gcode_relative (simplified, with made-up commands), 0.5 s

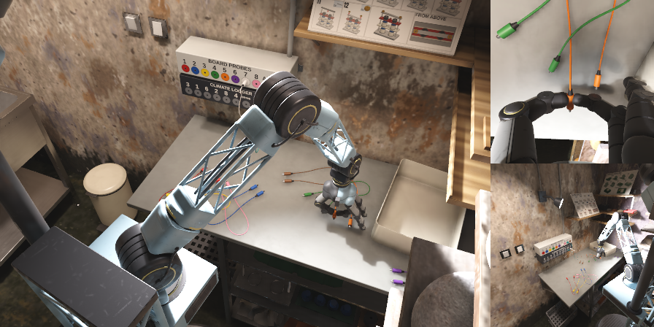R 670 -289 57, 1 -4 -100, 24 -97 4, 4, tips 0 -18 157, 30 99 175, 0 10 159, -30 100 174. Base. Camera -249 -486 1239, 59 37 -72, 52 -85 -2

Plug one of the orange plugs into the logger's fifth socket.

G91 G1 X12.6 Y10.3 Z47.2 A0.0 B0.2 C37.9 S0.0
M100 (index) 0.0 -4.2 1.1
M100 (ring) 0.0 -2.1 0.9
